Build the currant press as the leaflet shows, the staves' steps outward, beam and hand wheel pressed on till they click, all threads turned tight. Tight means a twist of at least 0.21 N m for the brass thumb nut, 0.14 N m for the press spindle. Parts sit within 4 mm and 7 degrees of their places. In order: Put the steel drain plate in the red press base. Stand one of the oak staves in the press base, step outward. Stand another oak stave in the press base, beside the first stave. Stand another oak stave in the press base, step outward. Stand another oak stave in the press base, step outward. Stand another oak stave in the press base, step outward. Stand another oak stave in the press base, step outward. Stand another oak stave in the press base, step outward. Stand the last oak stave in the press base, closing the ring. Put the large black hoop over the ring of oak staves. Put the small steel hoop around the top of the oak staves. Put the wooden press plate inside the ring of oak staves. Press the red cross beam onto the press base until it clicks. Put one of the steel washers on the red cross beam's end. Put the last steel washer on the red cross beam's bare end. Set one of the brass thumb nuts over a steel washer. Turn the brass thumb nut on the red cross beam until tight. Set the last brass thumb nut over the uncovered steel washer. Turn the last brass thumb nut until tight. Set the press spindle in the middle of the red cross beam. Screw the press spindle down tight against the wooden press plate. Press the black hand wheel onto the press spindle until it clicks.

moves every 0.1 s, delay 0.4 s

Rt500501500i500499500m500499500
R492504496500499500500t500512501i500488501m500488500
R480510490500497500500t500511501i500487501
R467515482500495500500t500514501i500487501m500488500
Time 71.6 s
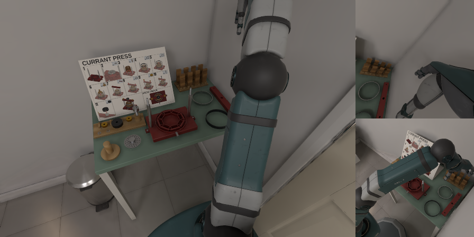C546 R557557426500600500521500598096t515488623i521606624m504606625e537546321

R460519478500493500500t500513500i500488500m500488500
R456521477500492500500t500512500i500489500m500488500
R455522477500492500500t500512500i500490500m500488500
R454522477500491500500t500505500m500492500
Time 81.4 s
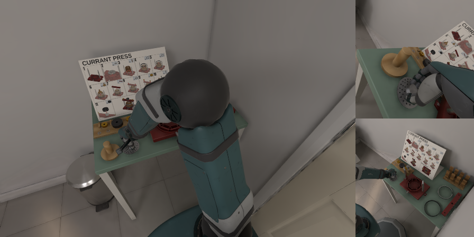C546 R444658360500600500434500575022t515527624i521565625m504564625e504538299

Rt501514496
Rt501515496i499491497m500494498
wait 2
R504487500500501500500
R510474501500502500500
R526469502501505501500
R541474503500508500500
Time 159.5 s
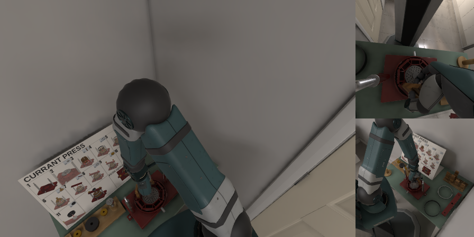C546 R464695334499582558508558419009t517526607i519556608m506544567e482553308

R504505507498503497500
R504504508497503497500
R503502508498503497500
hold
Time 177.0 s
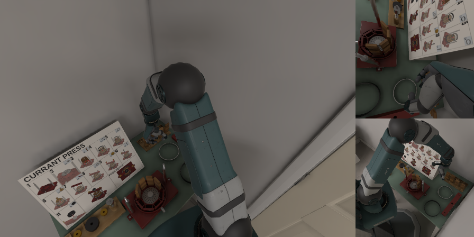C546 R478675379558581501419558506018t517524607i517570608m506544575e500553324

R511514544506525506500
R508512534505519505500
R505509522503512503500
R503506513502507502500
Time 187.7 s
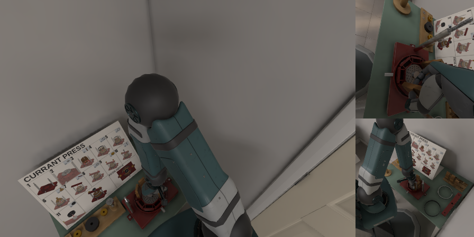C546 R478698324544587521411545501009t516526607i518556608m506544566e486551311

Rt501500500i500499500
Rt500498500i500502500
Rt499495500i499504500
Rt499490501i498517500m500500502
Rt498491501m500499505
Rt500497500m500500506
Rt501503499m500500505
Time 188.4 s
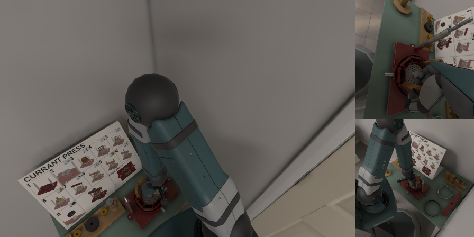C546 R478698324544587521411545501011t516525607i518557608m506544566e486551311

Rm500500503
Rm500500502
hold
hold
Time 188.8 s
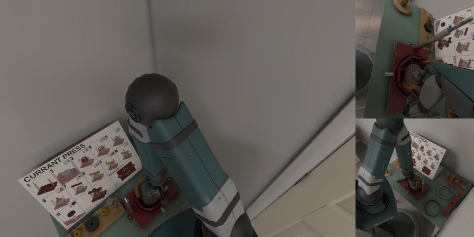C546 R478698324544587521411545501027t515517607i516573608m506544571e487551311

hold
hold
hold
hold
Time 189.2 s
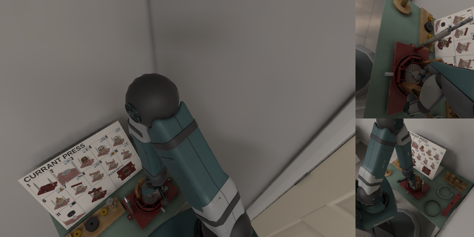C546 R478698324544587521411545501024t516520607i516574608m506544574e487551311

R500498500
R500494500e500494500
R500487500e499487501
R500480500e499480501
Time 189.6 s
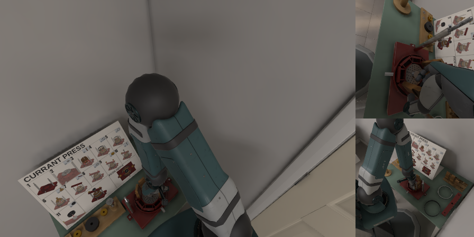C546 R478698324544587521411545501024t516520607i516574608m506544574e487551311

R500475500e502476499
R501472500e504473496
R501475500e502476498
R500477500e501477499
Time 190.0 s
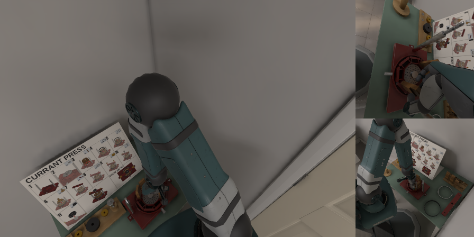C546 R478698324544587521411545501024t516520607i516574608m506544574e487552311

R499478500e500478500
R500479500e500479500
R500480500e500480501
R500480501e500480501
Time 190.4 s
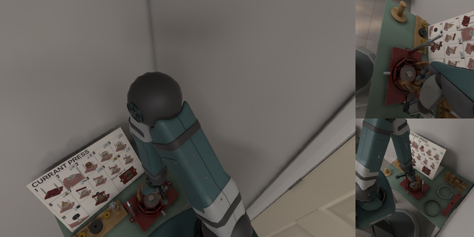C546 R478697324544587521411545501024t516520607i516574608m506544574e488551310

R500479501e499479501
R500478500e500478501
R500478500e500478500
R500482500e498481502
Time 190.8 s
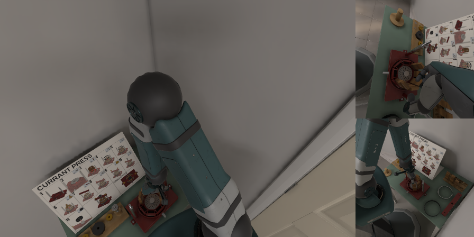C546 R478697324544587521411545501024t516520607i516574608m506544574e488551309

R500488500e495487505
Re496494504
hold
hold
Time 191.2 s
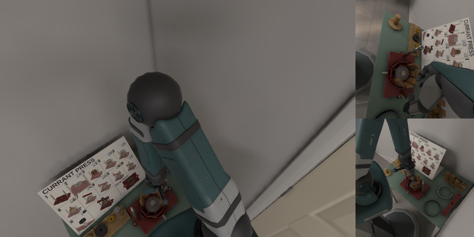C546 R478697324544587521411545501024t516520607i516574608m506544574e488551310

hold
R501499500
R500500502500501500500t500503500i500497500
R499502514500505500500t500501499i500497499
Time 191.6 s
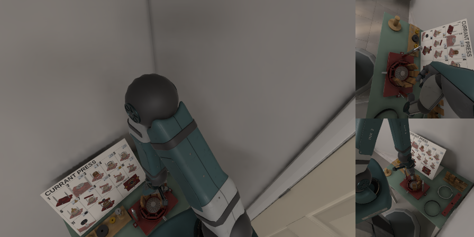C546 R478699324544587521411545501024t516520607i516574608m506544574e486551311

R497504528499510500500t500503500i500497500
R496507541499515501500t500501499i500498499
R495509549499517501500t500501500i500499500
R495509552499517501500t500501500i500498500
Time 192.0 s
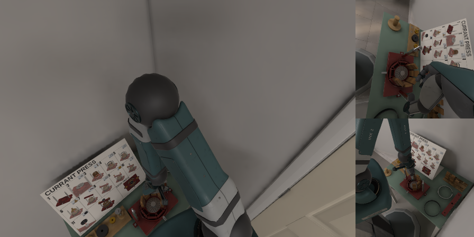C546 R478699325544587520411545502022t516521607i517572608m506544574e487551311

R496509553499516501500t500499500i500500501
R497509553499515501500t501500500i500501500
R497510553499515501500i500501500
R498510553499515502500
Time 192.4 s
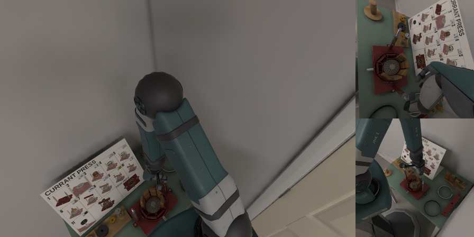C546 R476702342547588509413544520019t516523606i517570607m506544574e489555319

R498510553500514502500
R499510553500514502500
R500511552499514502500
R502512552499514502500
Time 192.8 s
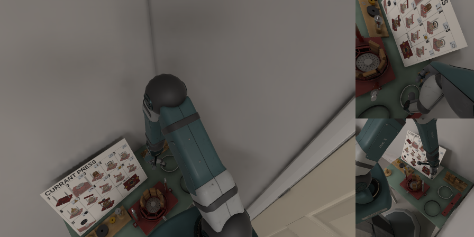C546 R474706363546589496419544538019t517523606i517570608m506544574e491563329

R503513552499514502500
R504513551499514502500
R504514547500513502500
R503516535500510502500
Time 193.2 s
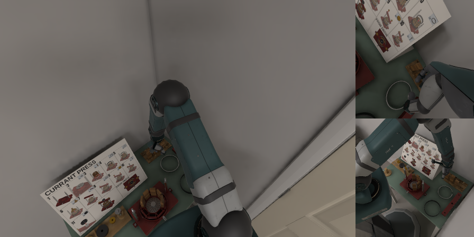C546 R473711385542589485427543554019t517523606i517570608m506544574e494573339

R502517521500506501500
R501514509
R501510502
R501505500
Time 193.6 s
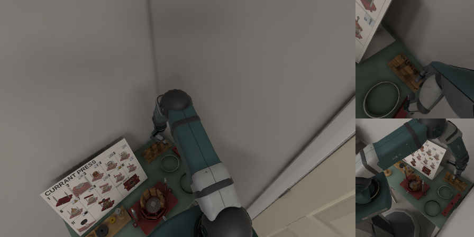C546 R475717405536590476438543566019t517523606i517570608m506544574e497587348

hold
R500500500
hold
hold
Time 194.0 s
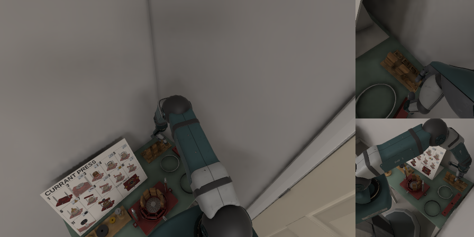C546 R475722409535590474441543568019t517523606i517570608m506544574e497595351

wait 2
R499505499500502500500
R499512499500503501500
R498518500
R497522503
R496523504
R496522504
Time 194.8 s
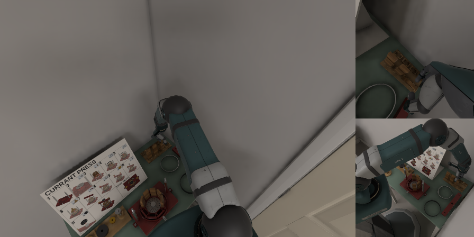C546 R475723409535590474441542569019t517523606i517570608m506544574e497596351

R497518503500499500500m500500501
R498514502
R496508503
R495502506
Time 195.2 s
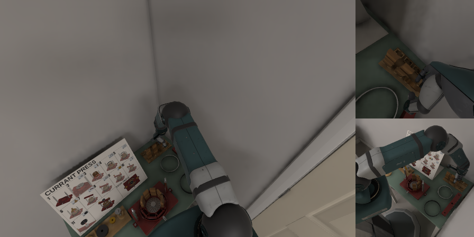C546 R474732409534590473442542570019t517523606i517570608m506544574e496604352

R494499506
R494498506500499500500
R496499504
hold
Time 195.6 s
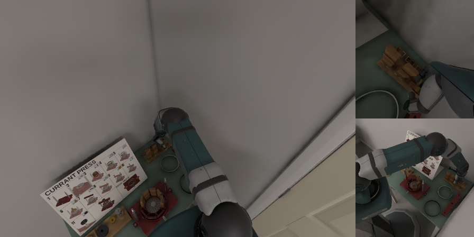C546 R472738411534590474442542569019t517523606i517570608m506544575e496611353

hold
Rt500505500i500495500
hold
Ri501495500
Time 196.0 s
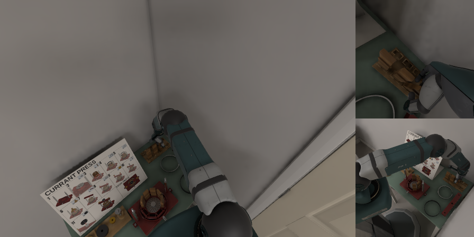C546 R470737413534590474441542569019t517523606i517570608m506544575e495614352

Rt500498500i501495500
Ri501495500
Ri501495500
Ri500495500
